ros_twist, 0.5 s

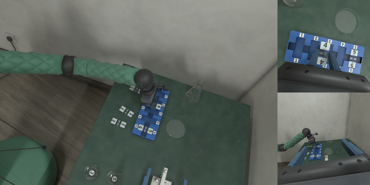R 792 -419 292, 58 81 -7, 81 -57 13, 110. L 917 -43 51, 31 -22 -93, -59 -81 0, 31. Camera 594 -492 1058, 23 46 -86, 95 -29 10

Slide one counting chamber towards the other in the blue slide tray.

right_twist: {linear: {x: 0.000, y: 0.000, z: 0.000}, angular: {x: 0.00, y: 0.00, z: 0.00}}
right_gripper: {position: 0.110}
left_twist: {linear: {x: -0.075, y: -0.103, z: -0.028}, angular: {x: 0.00, y: 0.00, z: 0.00}}
left_gripper: {position: 0.023}
